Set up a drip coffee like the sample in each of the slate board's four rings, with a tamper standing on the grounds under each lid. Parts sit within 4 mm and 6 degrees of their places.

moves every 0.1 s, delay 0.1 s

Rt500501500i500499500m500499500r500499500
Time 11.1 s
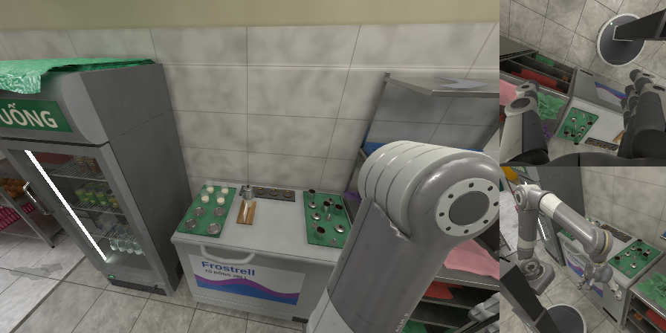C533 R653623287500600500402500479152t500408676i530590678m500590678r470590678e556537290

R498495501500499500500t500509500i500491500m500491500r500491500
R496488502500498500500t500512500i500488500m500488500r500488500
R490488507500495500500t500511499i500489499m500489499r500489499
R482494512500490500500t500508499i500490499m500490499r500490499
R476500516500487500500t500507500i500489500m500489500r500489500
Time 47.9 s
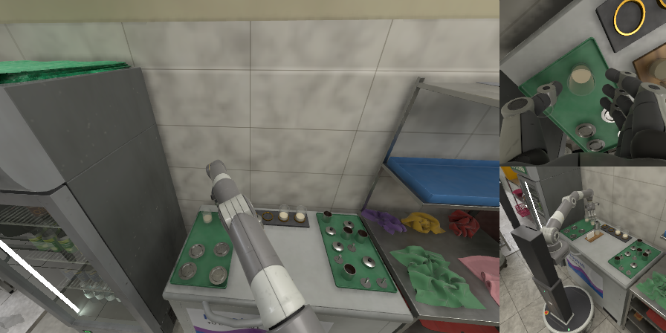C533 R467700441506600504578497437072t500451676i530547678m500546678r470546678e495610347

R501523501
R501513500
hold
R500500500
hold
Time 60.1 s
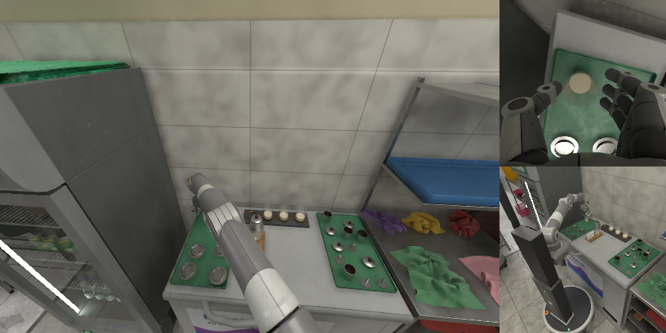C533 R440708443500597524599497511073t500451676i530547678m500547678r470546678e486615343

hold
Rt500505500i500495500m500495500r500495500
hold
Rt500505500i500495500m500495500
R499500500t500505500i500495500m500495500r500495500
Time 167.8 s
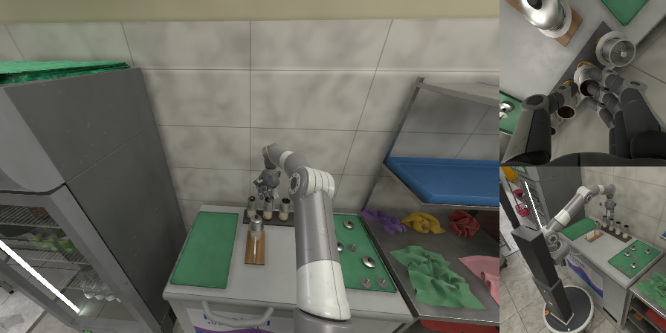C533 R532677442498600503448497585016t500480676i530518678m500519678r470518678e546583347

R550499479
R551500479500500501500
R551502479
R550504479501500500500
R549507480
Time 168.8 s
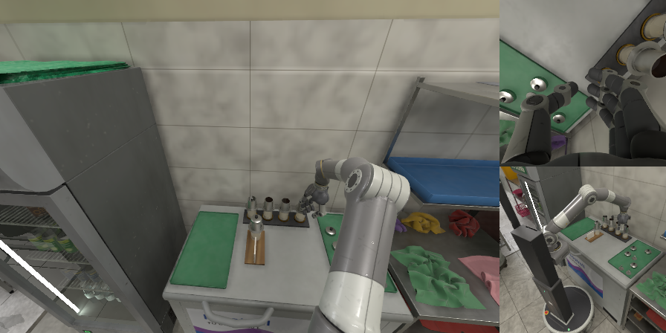C533 R587684420496600505448494585016t500480676i530518678m500519678r470518678e576570329

R546519481501500500500
R547519481
R546520480
R545520481501501500500
R546520481
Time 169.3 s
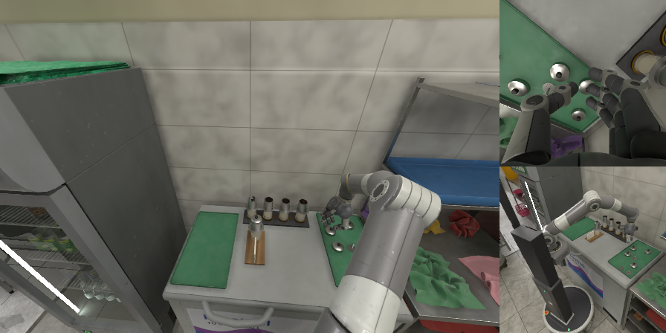C533 R614695409496600506448493585016t500480676i530518678m500519678r470518678e590575324

R546520481501500500500
R545521481
R539518484
R530513487
R517508492501500500500
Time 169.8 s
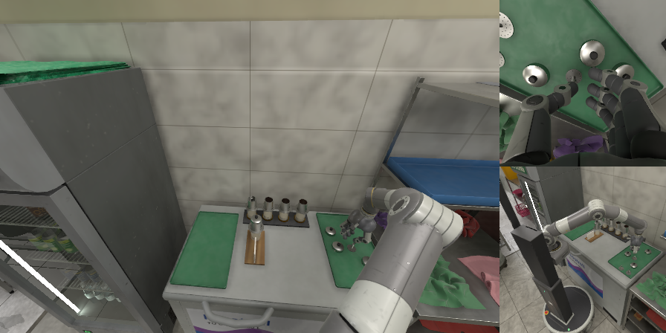C533 R637706399495600507448492585016t500480676i530518678m500519678r470518678e602585320

R507503497
hold
hold
hold
hold
hold
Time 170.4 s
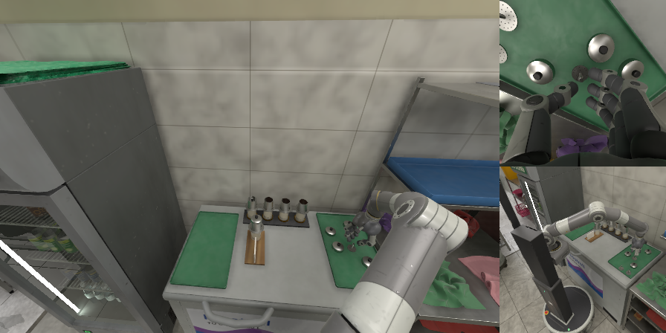C533 R640707398495600508448491585016t500480676i530518678m500519678r470518678e604587318

R499499500
hold
R498500500
hold
hold
R500508500t500496500i500505500m500504500r500505500
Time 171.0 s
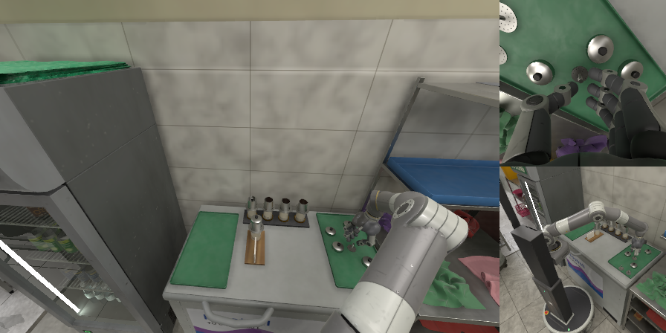C533 R640707398495600507448491585016t500480676i530518678m500519678r470518678e604586318

R500517499t500494500i500507500m500506500r500507500
R499520500t500494500
R500516500
R499509499
R500502500
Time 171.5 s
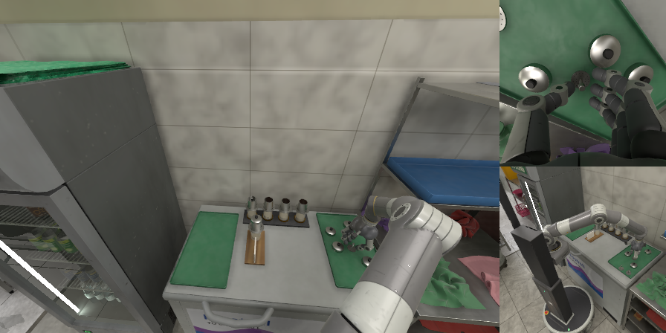C533 R640715398495600507448491585027t500474676i530524678m500524678r470524678e605591320

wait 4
Rt500506500i500495500m500495500r500496500
hold
Ri500495500m500495500r500496500
Rt500506500i500495500m500495500r500496500
Rt500505500i500495500m500495500r500496500
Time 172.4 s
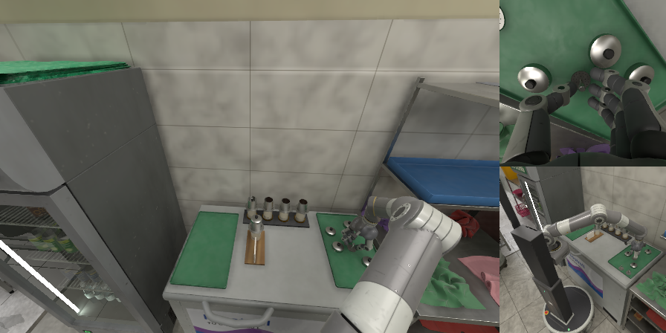C533 R640715398495600508448491585019t500478676i530520678m500520678r470521678e605591320

Rt500505500i500495500m500495500r500496500
Rt500505500i500495500m500495500r500496500
Rt500503500i500495500m500495500r500496500
Rt500500499i500495500m500500499r500496500
Rt500500499i500495500m500500499r500496500
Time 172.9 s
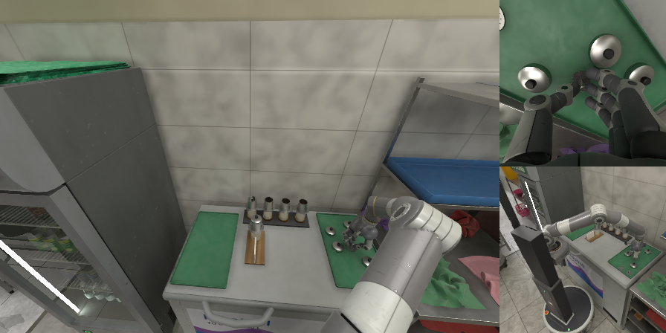C533 R640715398495600508448491585009t500483677i530513678m500515679r470516678e605591320

Ri500495500r500496500
Ri500496500r500496500
Rr500495500
R500499499r500495500
R500498500t500503499i500499499m500498499r500500499
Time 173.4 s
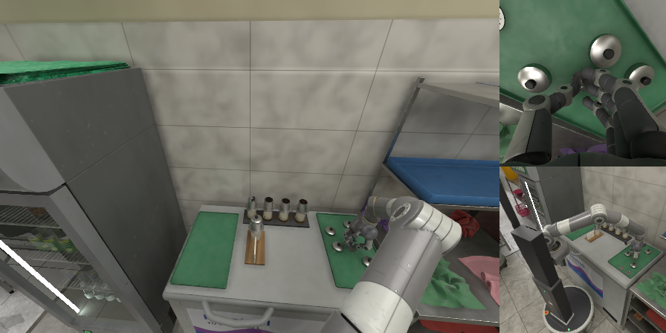C533 R640715398495600508448491585010t500483676i530507678m500516678r470510678e605591320

R500497500t500505498i500498499m500497499r500501499
R500496500
R500494500m500497499
R500491500
R500488500i500499500m500496499r500499500
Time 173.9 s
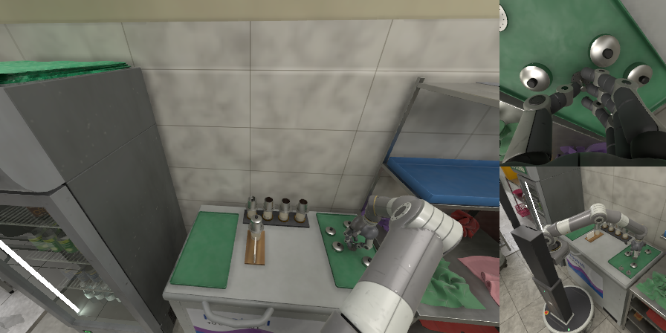C533 R640714398495600508448491585009t500484675i530505677m500516678r470509677e605590320

R500490500
R500495500
hold
hold
hold
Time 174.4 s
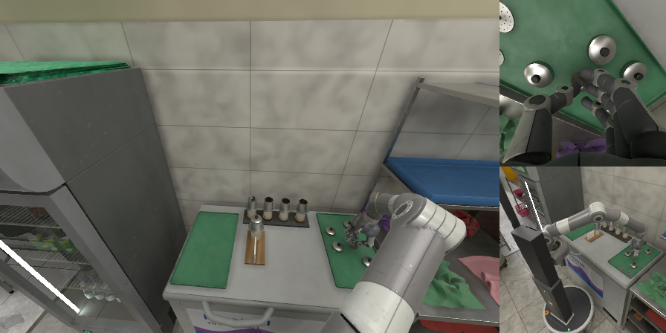C533 R640710398495600508448491585009t500484675i530505677m500516678r470508677e604587319

R495493502
R488486506
R477480512
R469477516
R462475520e482485506
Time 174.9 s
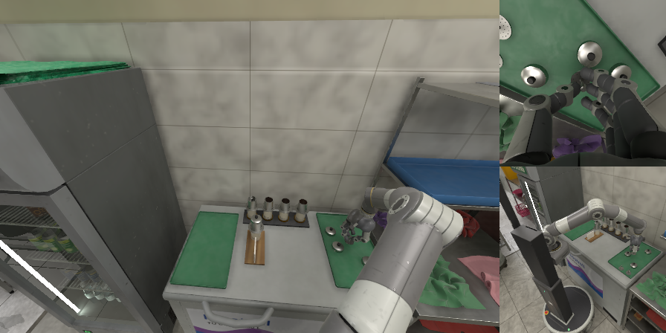C533 R632703402495600508448491585009t500484675i530504677m500516678r470508677e601584320

R459475522499500500500
R458475522
R457474523
R457475523
R457476523
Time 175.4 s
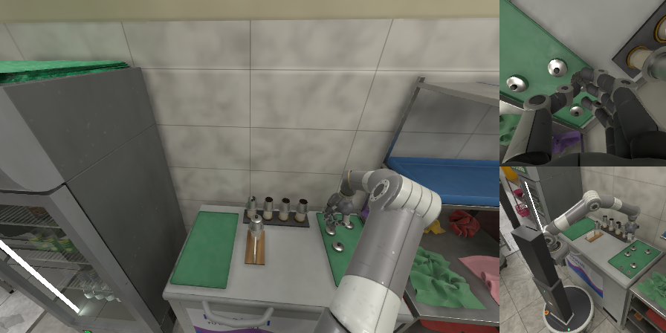C533 R610689414496600507448492585009t500484675i530504677m500516678r470508677e589575324

R457476524
R456477523
R456477523
R456478524
R455483525
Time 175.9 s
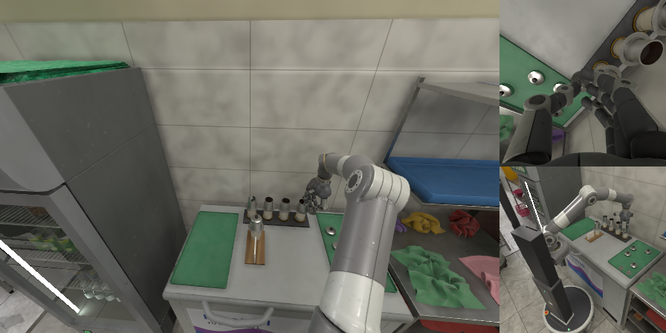C533 R585675427496600507448492585009t500484675i530504677m500516678r470508677e576571330

R454489525
R453493525
R452496525
R452499526
R452501526
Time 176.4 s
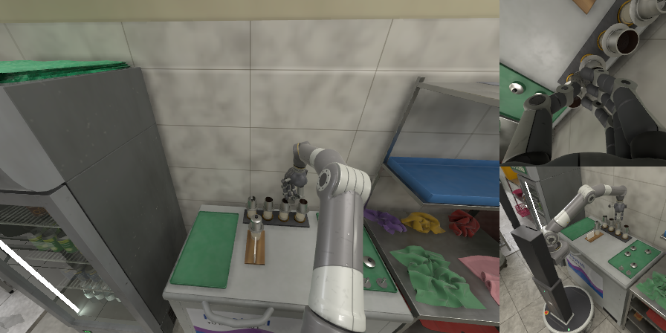C533 R559670440496600507448492585009t500484675i530504677m500516678r470508677e563575339

R455502524
R461501521
R471501516
R480501511
R490500505
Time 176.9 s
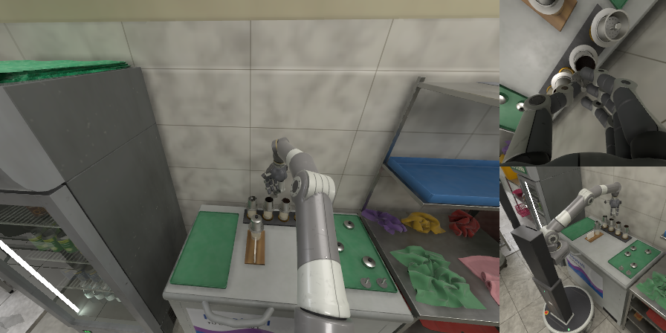C533 R538671451496600506448492585009t500484675i530504677m500516678r470508677e549587349

hold
hold
hold
Rt500502500m500495498
R500500500
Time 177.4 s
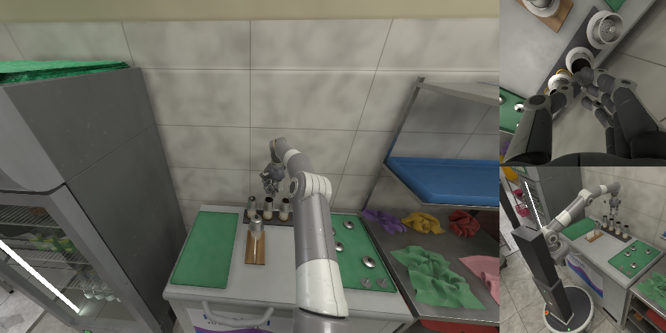C533 R536671452496600507448492585009t500484675i530504677m500516678r470508677e547589350

R501500500
R502501500
hold
Rt500504499
R500499500
R496501498499500499500
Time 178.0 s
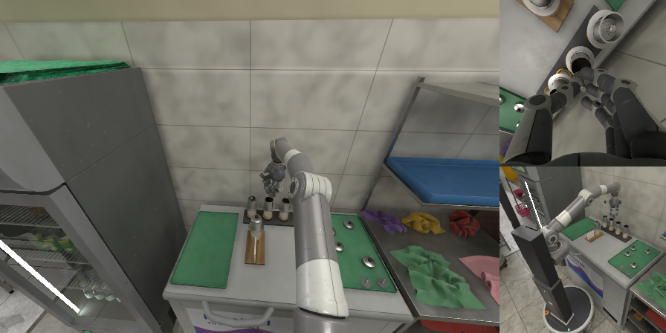C533 R536672452496600507448492585009t500484676i530504677m500516678r470508677e547589350

R489504495497500498500
R486508494496500497500
R490511496496500498500
R496513498
R499515499
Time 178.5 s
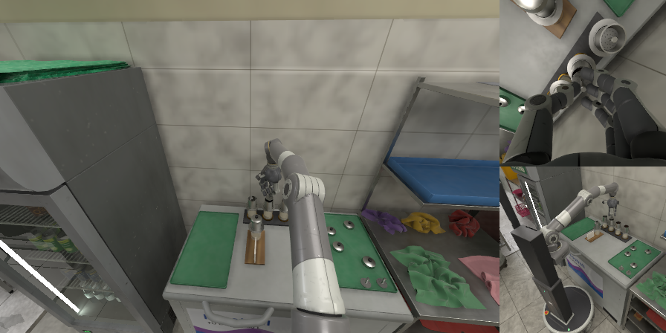C533 R532675450499600502448498585008t500484676i530504677m500516678r470508677e543592351

R500515500e504506502
R500515500e505506502
R500511500
R499505499
hold
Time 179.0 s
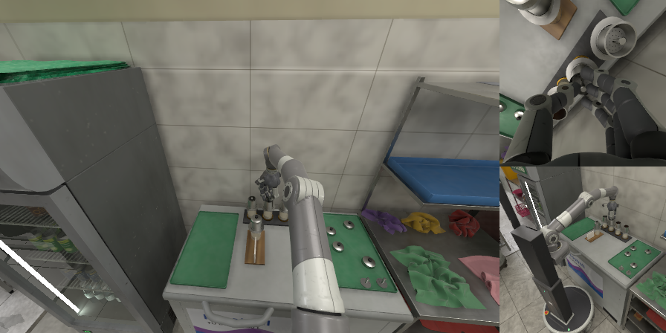C533 R532683450499600501448498585008t500484676i530504677m500516678r470508677e544595352

hold
hold
Rt500502499m500497499
Rt500499500m500499500
R501499500t500498500i500502500m500502500r500502500
Rt500497500i500503500m500503500r500503500
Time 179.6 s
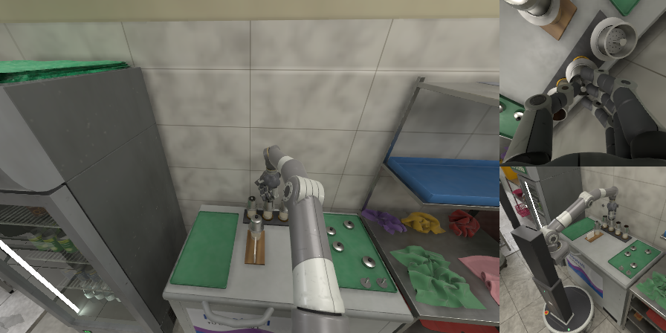C533 R531683450499600501448498585009t500484676i530504677m500516678r470508677e544595352

Rt500496500i500505500m500504500r500505500
R500500500t500496500i500510501m500504500r500507501
Rt500498500i500511501m500501500r500507501
Rm500498500
Rm500498500
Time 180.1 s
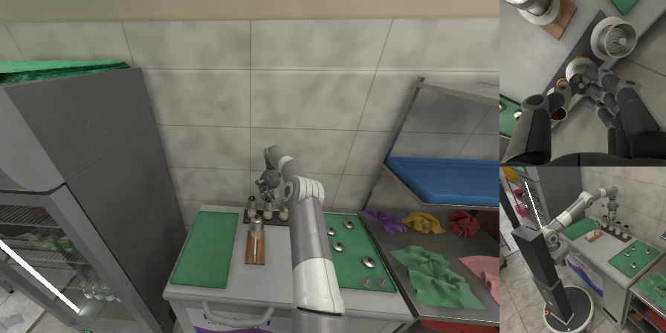C533 R532683450499600501448498585017t500480676i530513678m500520678r470515678e544595352

Ri500502500
R501496499r500501500
R503488497
R511484490
R521488480
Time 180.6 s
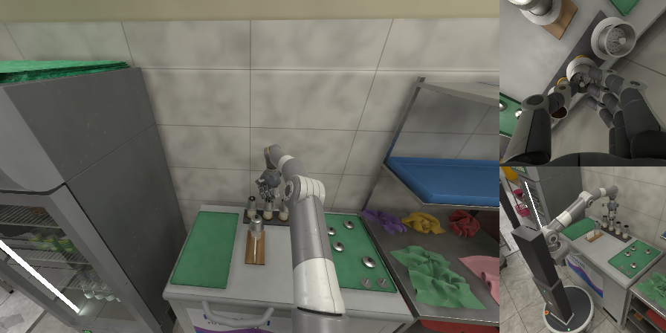C533 R532680449499600501448498585016t500480676i530518678m500519678r470518678e545593352

R530493472
R534497467
R537500465501500501500
R538502464
R538505464
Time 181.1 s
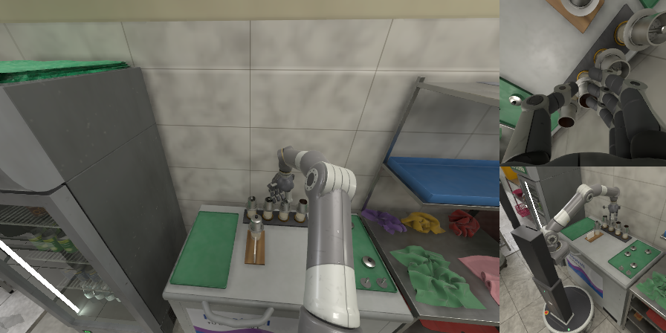C533 R549677434498600503448497585016t500480676i530518678m500519678r470518678e557574340

R538508464e524482477
R538510465500500500500
R538511465
R538511464
R538512465500500501500
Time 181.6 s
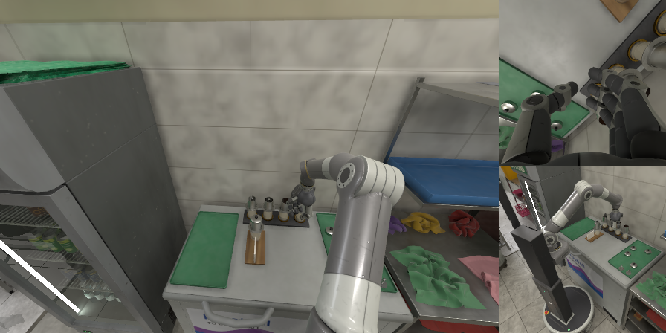C533 R570682415498600504448496585016t500480676i530518678m500519678r470518678e570564326

R538512465
R538512465
R537513465500500500500
R537513465501500500500
R537513465
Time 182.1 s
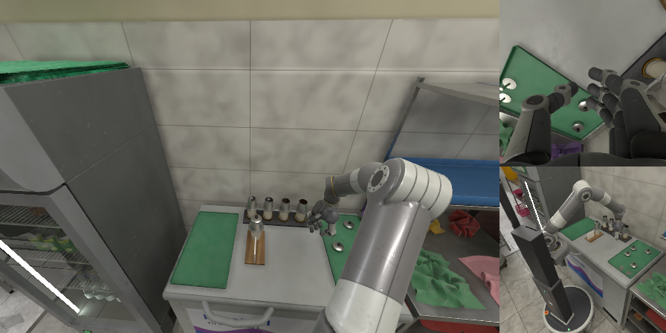C533 R591689395497600505448494585016t500480676i530518678m500519678r470518678e580559315

R537514465
R536514466500500501500
R536514465e523504480
R537515465
R537515465501501500500
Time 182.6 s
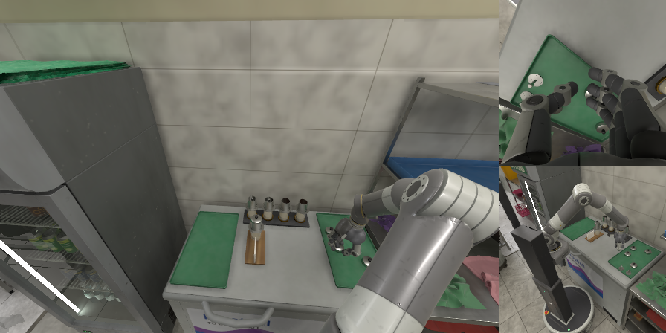C533 R612697376496600506448493585016t500480676i530518678m500519678r470518678e591560304

R536515466
R536515466
R532514471500500500500
R524510478
R514506487
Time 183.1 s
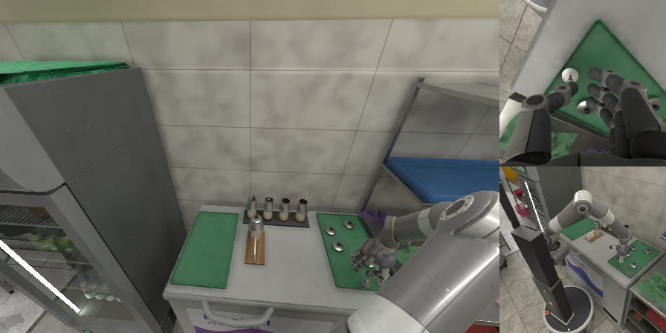C533 R632705358495600507448492585016t500480676i530518678m500519678r470518678e602564295

R505502495
R500500499500500500500
hold
hold
hold
hold
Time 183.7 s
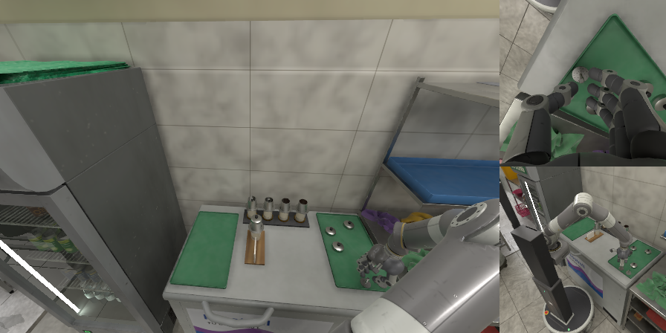C533 R636707354495600507448492585016t500480676i530518678m500519678r470518678e604565293

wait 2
R499508501t500494500i500507500m500506500r500506500
R499517501
R500520501
R500516500t500497500
R499509499
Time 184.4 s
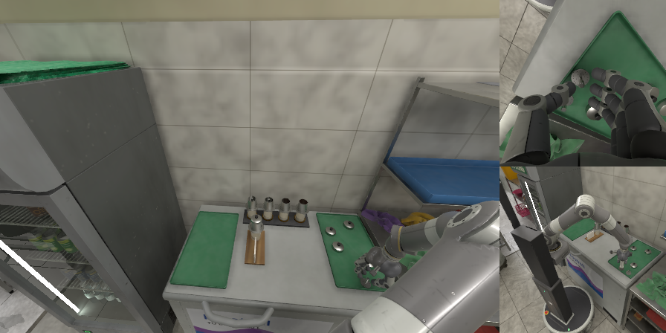C533 R636713354495600507448492585026t500475676i530524678m500524678r470523678e606568295

hold
R500500500
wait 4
R501500499
hold
hold
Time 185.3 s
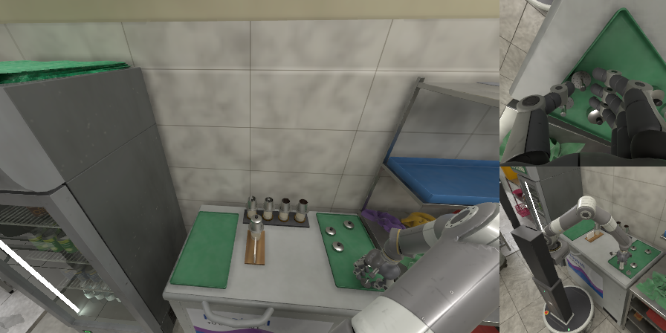C533 R636715354495600507448492585028t500473676i530525678m500524678r470524678e607570296

hold
Rt500506500i500495500m500495500r500495500
hold
Ri500495500m500495500r500495500
Rt500506500i500495500m500495500r500495500
Rt500506500i500495500m500495500r500495500
Rt500506500i500495500m500495500r500495500
